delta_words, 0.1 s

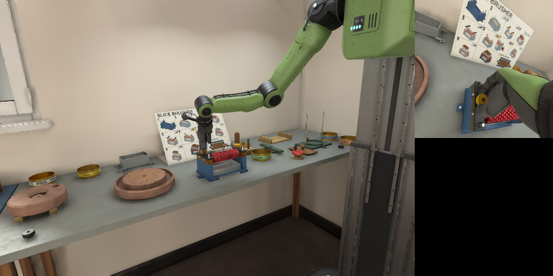R -33 312 1007, 1 99 -12, -1 12 99, 22, tips 14 29 125, 24 66 125, 6 66 125, -10 43 56. Base. Camera 438, -1 25 97, 100 5 0

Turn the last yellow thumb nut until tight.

R left 1 near 2 ccw 1 close 15t501509498i499497499m500496499r500499501 B500500500
